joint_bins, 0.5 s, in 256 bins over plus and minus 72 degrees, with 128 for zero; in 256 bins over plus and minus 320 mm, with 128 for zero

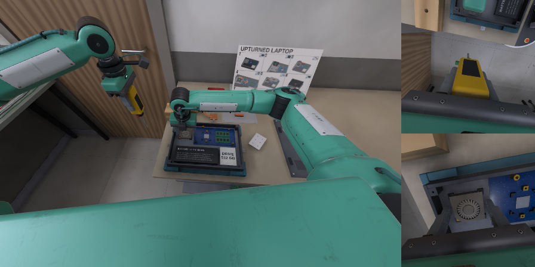R joints 73 16 -87 101 -107 91 -86, 506 28 32, 0 0 -100, -17 -99 -1, 69. L joints 93 47 -80 113 97 -99 -33, 524 202 226, 0 -2 -100, -99 16 0, 42. Torso joints 600. Base. Camera 127 -6 571, 56 -6 -83, -10 -99 0

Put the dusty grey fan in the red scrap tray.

128 128 128 128 128 128 128 109 128 128 128 128 128 128 128 73 128 128 128 128
